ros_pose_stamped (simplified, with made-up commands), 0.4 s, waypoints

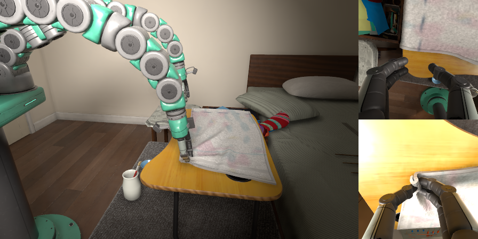R 826 -208 269, 21 4 -98, 10 99 6, 0, tips 0 -9 145, 12 7 146, -12 6 147. L 850 241 334, 21 3 -98, -9 -99 -5, 41, tips 0 30 145, 12 -29 146, -12 -29 146. Camera 782 -837 661, 3 92 -38, 100 -4 -1
right_pose: {position: {x: 0.8262, y: -0.2085, z: 0.2692}, orientation: {x: 0.053, y: 0.993, z: 0.023, w: 0.103}}
right_gripper: {position: 0.0000}
right_thumb: {thumb_x: 0.0000, thumb_y: -0.0086, thumb_z: 0.1451}
right_index: {index_x: 0.0115, index_y: 0.0072, index_z: 0.1457}
right_middle: {middle_x: -0.0115, middle_y: 0.0058, middle_z: 0.1471}
left_pose: {position: {x: 0.8498, y: 0.2407, z: 0.3338}, orientation: {x: -0.993, y: 0.049, z: -0.106, w: 0.019}}
left_gripper: {position: 0.0409}
left_thumb: {thumb_x: 0.0000, thumb_y: 0.0295, thumb_z: 0.1455}
left_index: {index_x: 0.0115, index_y: -0.0285, index_z: 0.1464}
left_middle: {middle_x: -0.0115, middle_y: -0.0285, middle_z: 0.1464}

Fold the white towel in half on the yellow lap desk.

right_pose: {position: {x: 0.8233, y: -0.2143, z: 0.2707}, orientation: {x: 0.053, y: 0.993, z: 0.022, w: 0.103}}
right_thumb: {thumb_x: 0.0000, thumb_y: 0.0177, thumb_z: 0.1288}
right_index: {index_x: 0.0115, index_y: -0.0125, index_z: 0.1355}
right_middle: {middle_x: -0.0115, middle_y: -0.0179, middle_z: 0.1344}
left_pose: {position: {x: 0.8499, y: 0.2407, z: 0.3339}, orientation: {x: -0.993, y: 0.049, z: -0.106, w: 0.019}}
left_gripper: {position: 0.0415}
left_thumb: {thumb_x: 0.0000, thumb_y: 0.0298, thumb_z: 0.1456}
left_index: {index_x: 0.0115, index_y: -0.0289, index_z: 0.1465}
left_middle: {middle_x: -0.0115, middle_y: -0.0289, middle_z: 0.1465}
